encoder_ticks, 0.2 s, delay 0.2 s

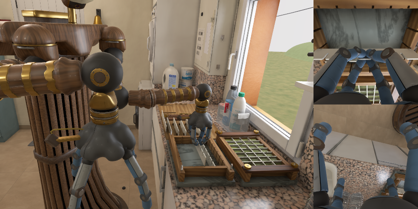R joints 74 96 -82 106 97 -96 -57, 615 -469 323, 0 0 -100, 0 100 0, 195, tips 0 -110 179, 109 0 179, 0 109 179, -109 0 179. L joints -56 76 91 104 -77 -91 -62, 674 187 127, 1 2 -100, -97 24 -1, 6, tips 0 13 179, 13 0 178, -1 -13 179, -13 0 179. Torso joints 431. Base. Camera 895 -788 697, -41 84 -35, 89 45 4
2886,3135,1119,3255,3157,952,1403,195,0,-110,179,109,0,179,0,109,179,-109,0,179,1413,2918,3082,3231,1175,1013,1348,6,0,13,179,13,0,178,-1,-13,179,-13,0,179,431,0,0,2048

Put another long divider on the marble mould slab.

2886,3135,1119,3255,3157,952,1403,195,0,-110,179,109,0,179,0,109,179,-109,0,179,1412,2902,3095,3223,1194,1023,1353,0,-1,6,175,6,-2,174,1,-5,174,-3,4,174,431,0,0,2048
